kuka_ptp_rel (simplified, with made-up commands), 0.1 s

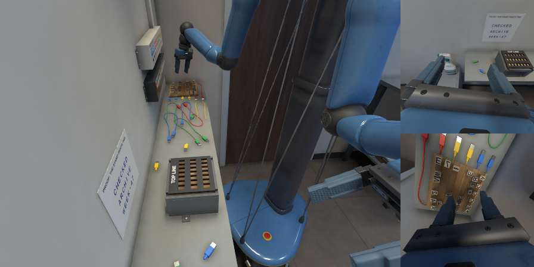R joints 74 10 105 12 -108 9, 235 -614 145, 21 -4 -98, 96 19 20, 54. L joints 67 2 119 67 -101 109, 402 455 292, 84 -33 -42, -43 -89 -16, 94. Torso joints 803. Base. Camera 620 515 552, -32 -74 -59, -91 42 -3

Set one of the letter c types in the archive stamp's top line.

R: PTP_REL {A1 -1.36, A2 0.94, A3 -2.68, A4 -0.81, A5 1.02, A6 -7.32}
R: GRIP(18.6)
